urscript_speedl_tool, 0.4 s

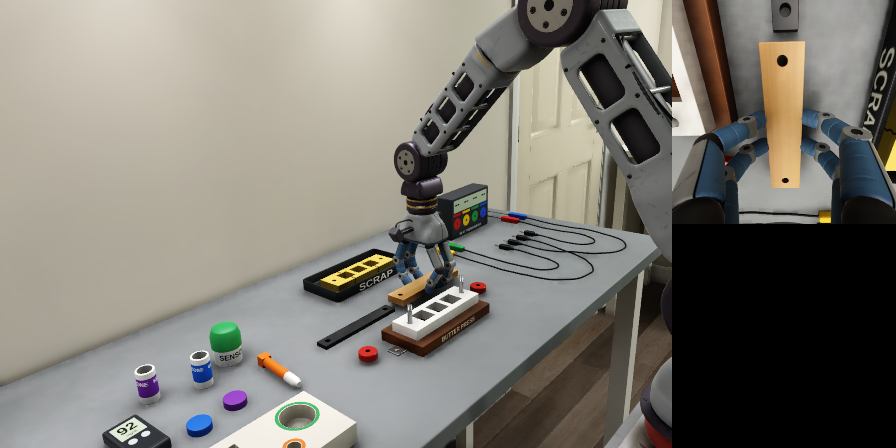R 145 459 1015, 0 100 0, -70 0 72, 33, tips 18 -24 145, 18 25 146, -18 25 146, -18 -24 146. Base. Camera 483, -2 30 95, 100 7 0

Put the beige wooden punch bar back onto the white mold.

speedl(in_tool([0.000, 0.000, -0.037, 0.00, 0.00, 0.00]), a=5)
rq_move(218)
set_thumb([-0.001, -0.004, 0.002])
set_index([0.000, 0.003, 0.003])
set_middle([0.000, 0.003, 0.003])
set_ring([0.000, -0.005, 0.002])
set_base([0.000, 0.000, 0.000])
